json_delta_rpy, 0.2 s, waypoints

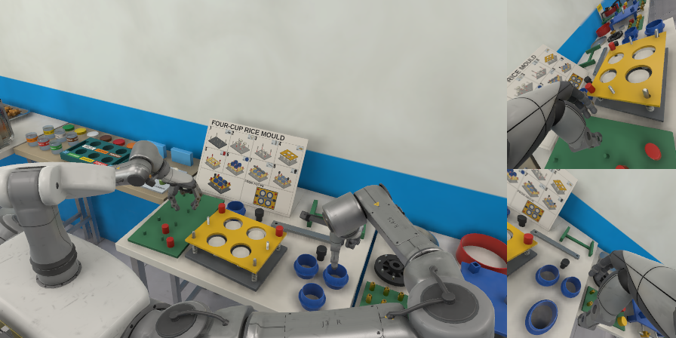R 593 -329 187, 0 0 -100, 100 -1 0, 77, tips 11 5 134, 26 97 136, 7 98 135, -11 43 71. L 602 207 117, 1 0 -100, -76 65 -1, 37, tips 14 -24 134, 26 -78 136, 6 -77 135, -11 -44 70. Base. Camera -171 -496 893, 74 42 -52, 51 -86 3

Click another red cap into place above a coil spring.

{"right": {"position": {"x": 0.1, "y": -0.1, "z": -0.2}, "thumb": {"thumb_x": 0.2, "thumb_y": 0.0, "thumb_z": 0.0}, "index": {"index_x": 0.1, "index_y": 0.8, "index_z": 0.2}, "middle": {"middle_x": 0.0, "middle_y": -0.2, "middle_z": 0.0}, "ring": {"ring_x": 0.0, "ring_y": 0.1, "ring_z": -0.4}}, "left": {"position": {"x": -30.1, "y": 35.7, "z": -22.6}, "rotation": {"roll": 0.1, "pitch": 0.6, "yaw": -8.1}, "thumb": {"thumb_x": 0.6, "thumb_y": -0.5, "thumb_z": 0.2}, "index": {"index_x": 0.0, "index_y": 0.4, "index_z": 0.4}, "middle": {"middle_x": -0.5, "middle_y": -0.5, "middle_z": 0.0}, "ring": {"ring_x": 0.0, "ring_y": 0.1, "ring_z": 0.5}}}
